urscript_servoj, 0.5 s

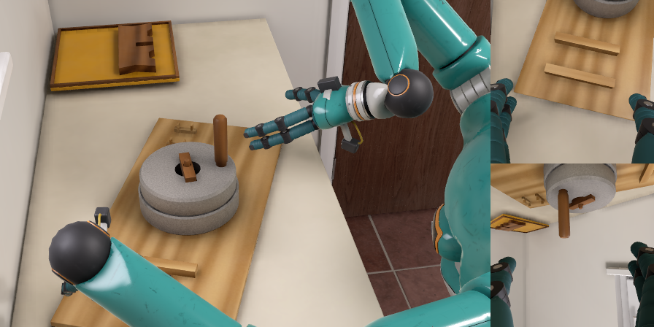R joints 160 50 -92 135 -103 109 -140, 455 -95 248, 85 -32 -43, 35 94 -1, 126, tips 0 -75 146, 12 74 147, -12 74 147. L joints 104 57 -42 58 -76 93 -147, 662 190 124, 6 -56 -82, -99 -11 -1, 126, tips 0 75 145, 12 -75 147, -12 -74 147. Torso joints 361. Base. Camera 394 862 878, 9 -79 -61, -99 -11 0
servoj([2.7991, 0.8704, -1.6095, 2.3548, -1.7926, 1.9088, -2.4460]) # right
rq_move(0) # right
set_thumb([0.000, -0.075, 0.146]) # right
set_index([0.012, 0.074, 0.147]) # right
set_middle([-0.012, 0.074, 0.147]) # right
servoj([1.8108, 0.9960, -0.7271, 1.0170, -1.3340, 1.6282, -2.5612]) # left
rq_move(0) # left
set_thumb([0.000, 0.075, 0.145]) # left
set_index([0.012, -0.075, 0.147]) # left
set_middle([-0.012, -0.074, 0.147]) # left
set_torso([0.361])
set_base([0.000, 0.000, 0.0000])

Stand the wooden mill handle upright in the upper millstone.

halt
